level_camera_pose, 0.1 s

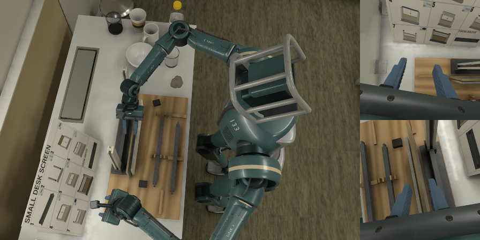R -158 1283 523, -4 85 -53, -100 0 8, 32. L -218 1190 189, -51 85 14, 26 0 96, 50. Base. Camera 1443, 4 91 41, 100 -4 0
R461821381496585447400500508032 L445797297449585514526500596050 B500500500

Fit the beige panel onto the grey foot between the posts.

R461823380496585447400500508032 L446797297
